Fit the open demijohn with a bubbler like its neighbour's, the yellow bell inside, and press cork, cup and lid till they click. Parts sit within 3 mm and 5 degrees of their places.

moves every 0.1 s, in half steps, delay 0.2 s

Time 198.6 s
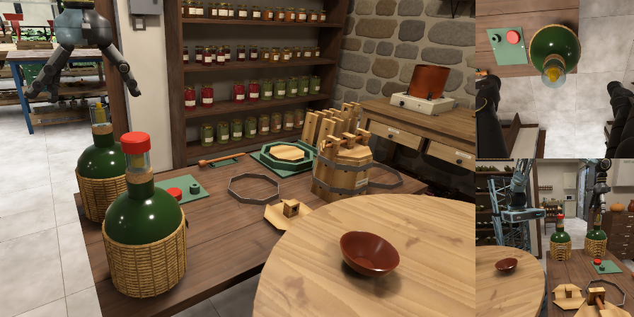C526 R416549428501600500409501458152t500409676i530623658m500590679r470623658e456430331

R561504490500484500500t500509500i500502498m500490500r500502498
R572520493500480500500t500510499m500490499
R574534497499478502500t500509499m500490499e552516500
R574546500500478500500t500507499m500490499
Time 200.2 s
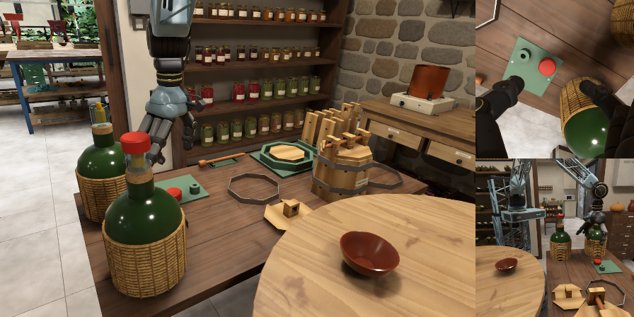C526 R461590431500600500448500414078t500445676i530622659m500546678r470622659e486451340

R498582523501478498500t500503499i500499500m500491499r500499500
R486570522503480500500t500502500i500503497m500501500r500503497
R476556520503482500500t500504500m500503500
R474538516501486498500i500505496r500505496
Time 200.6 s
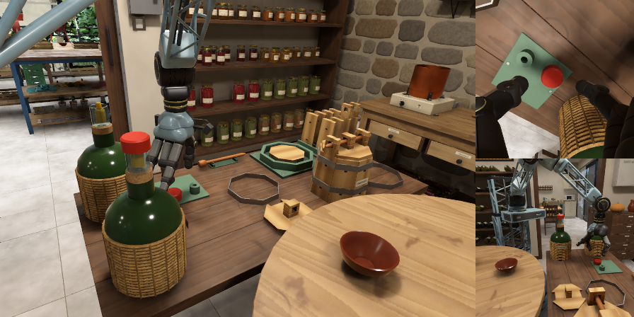C526 R462607436500600499463499407066t500450676i530619662m500540677r470619662e489464349

R477524511500492500500i500505496r500505496
R486512505500496500500i500504496r500504496
Ri500502498r500502498
Ri500503498r500503497
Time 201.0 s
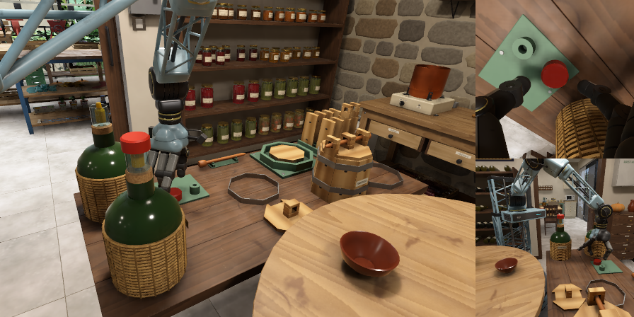C526 R457614439500600499471499404068t500453676i530623659m500544678r470623659e488472355

Ri500504496
Ri500502498
hold
R500502500t500502500m500499500r500502498
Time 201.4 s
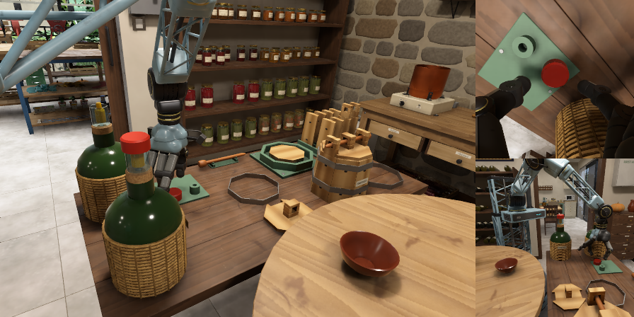C526 R457614439501600500472500404067t500453676i530625657m500544678r470622659e487472355

R498516499t500501500
R497530498t500509499i500497503m500487498r500501499
R498540499t500501500i500499500m500499500r500503497
R501540498t500504500m500498501
R500530500t500505500i500501499m500499501
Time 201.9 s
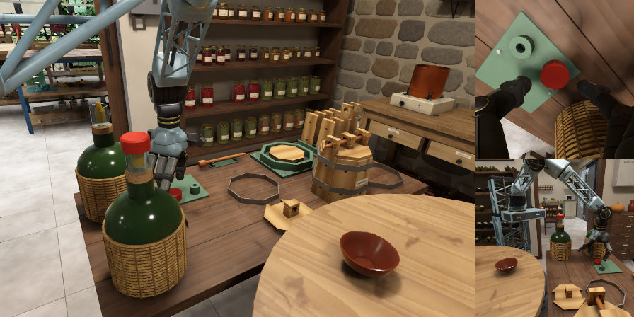C526 R456617439500600500472500404062t500455676i530625657m500541677r470621660e487474356

R500520500t500505500m500496500
R500510500t500505500m500495500
Rt500505500m500495500
Rt500505500m500496500
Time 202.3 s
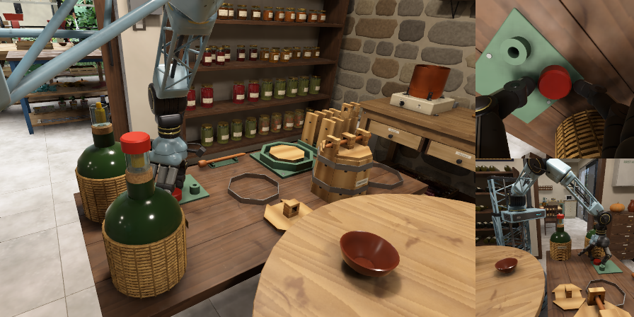C526 R457624439500600500472500404053t500461676i530621660m500537678r470621660e487478358

Rt500505500m500495500
Rt500513497i500500499m500480494r500502498
Rt500526491i500497503m500459483r500498501
R498496499t500537483i500493505m500445470r500495504
R501484496t500537484i500492506m500447472r500493505
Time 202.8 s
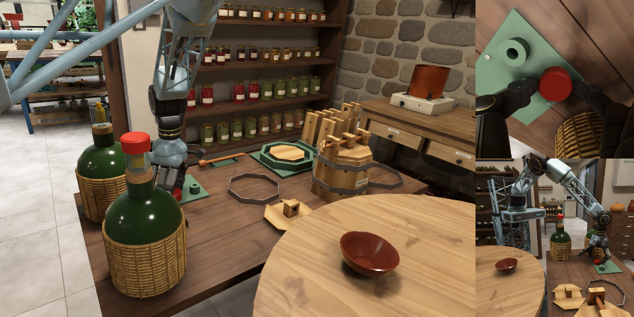C526 R457624439501600500472500404044t500465676i530622659m500533678r470621660e487478358

R503466492t500537484i500492506m500445471r500495504e510478483
R506446477i500492505r500497502
R509430464i500492505
R503416455i500493505r500499500
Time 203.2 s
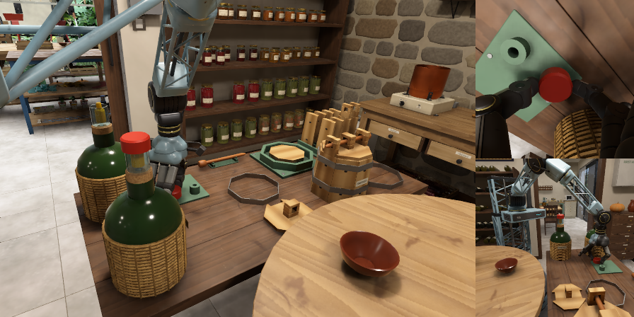C526 R457621438501600500472500404041t500467675i530613666m500532677r470609669e487476357

R496408455i500492505r500501499
R487404456i500495503
R479402460i500501499
R471400464497502500500i500501499
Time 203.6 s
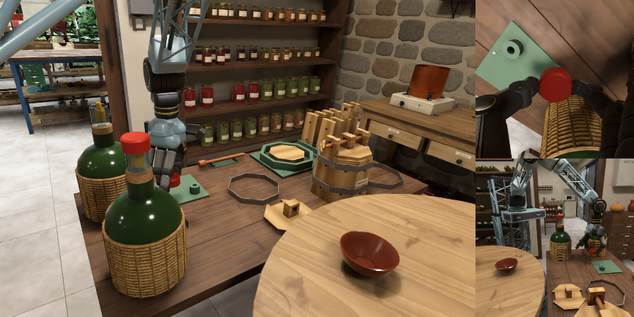C526 R457605430501600500472501404041t500467675i530604672m500532677r470603673e489461347

R466402468i500499500
R460404471
R453404476i500496502
R447406481
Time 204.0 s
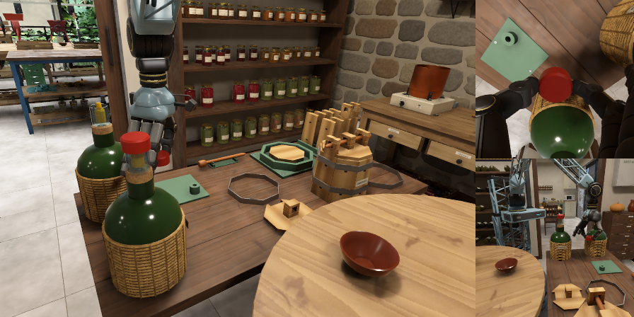C526 R452584422501600500470500404041t500468675i530602673m500532677r470603673e486446335

R443408486t500536485i500496502
R440412491499500502500
R434416496
R427424509
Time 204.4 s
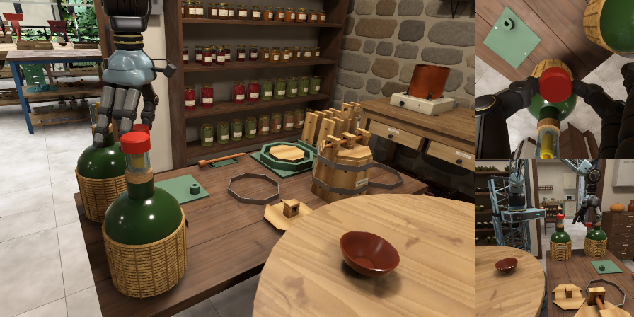C526 R442564418501600500471500404041t500467675i530598675m500532677r470603673e479435327

R422434520
R428460534
R438486541
R457506543500502500500
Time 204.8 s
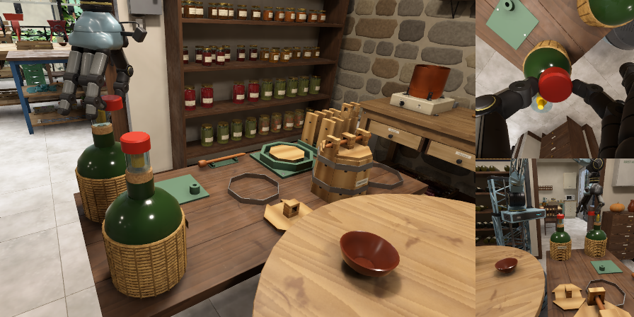C526 R427548419501600500470500404041t500467675i530597676m500532677r470603673e471430325

R475512534
R490510517
hold
hold
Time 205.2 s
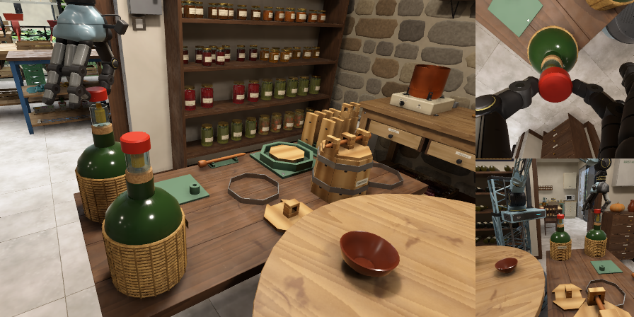C526 R417547427501600499470499405041t500467675i530597676m500532677r470603673e466434333

hold
hold
R503508500499500502500
R504518501496500502500e512516514
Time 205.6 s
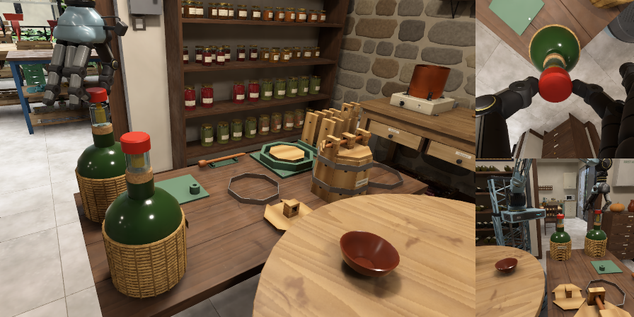C526 R417548428501600500470500405041t500467675i530597676m500532677r470603673e466435334

R503520502e511516515
R502516501
R498510499
R500510500
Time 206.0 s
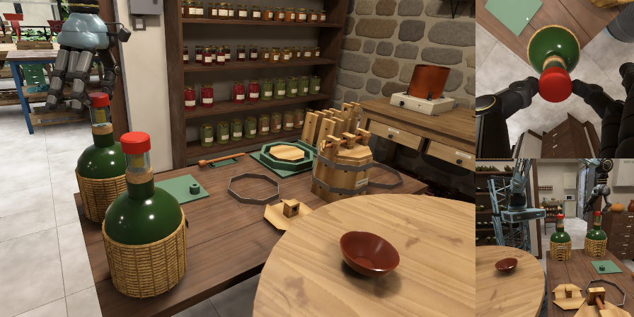C526 R417551428500600498470498405041t500467675i530597676m500532677r470603673e468437336

hold
hold
R500498497
hold
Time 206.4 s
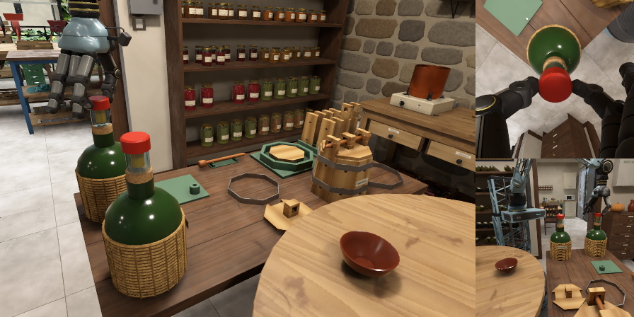C526 R417553428500600498470498405041t500467675i530597676m500532677r470603673e468438336

R500502500
R500510500
R500520500
R501522498
R501526498
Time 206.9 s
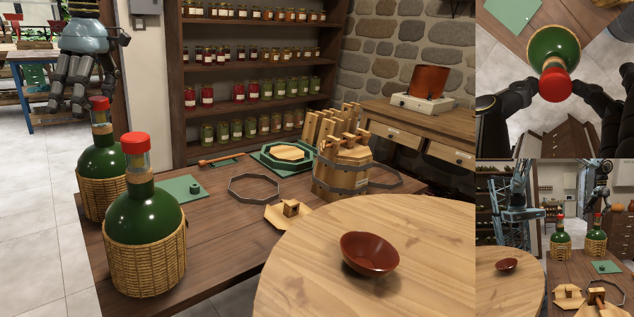C526 R417554428500600498470498405041t500468675i530597676m500532677r470603673e468438337

R501528498
hold
R501518498
R501508498
R501508498
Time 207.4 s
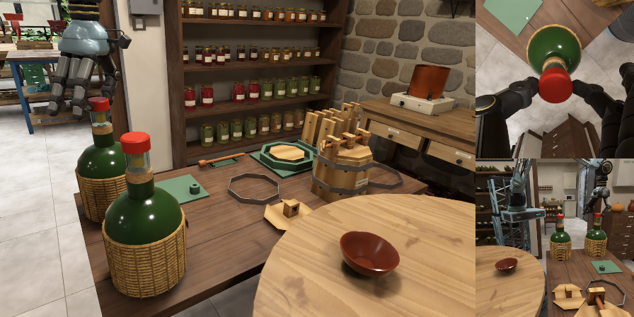C526 R417554428500600498470498405041t500468674i530597676m500532677r470603673e468438337

hold
hold
R501502498
R501496498
R500496500
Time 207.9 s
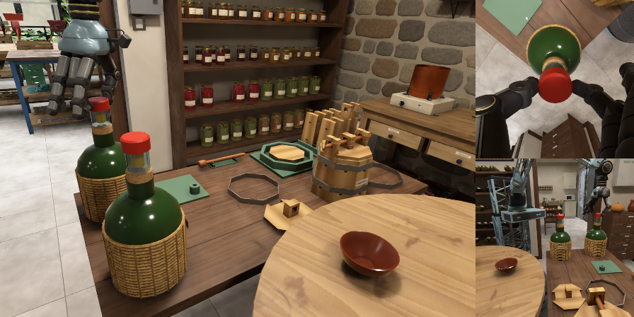C526 R417554428500600498470498405041t500468675i530597676m500532677r470603673e468438337

hold
R501496498
hold
Rt500528490i500499500m500457481r500504498
Rt500510497m500484496r500501499
R500498500t500499500i500501500m500500501r500499500
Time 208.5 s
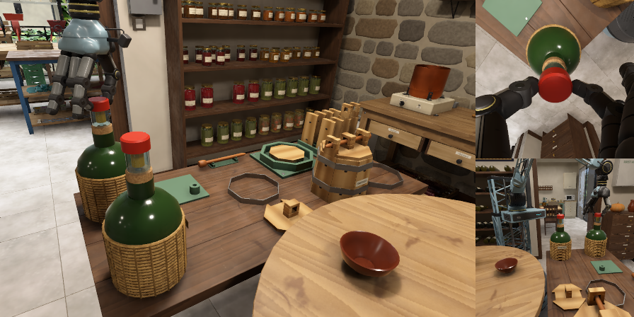C526 R417554428500600498470498405041t500467675i530597676m500531677r470603673e468438337

Ri500501500r500499501
Rm500500499
Rt500500499m500500499
Rt500498500i500503498m500502500r500502499
R501496498t500493500i500511494m500506500r500508494
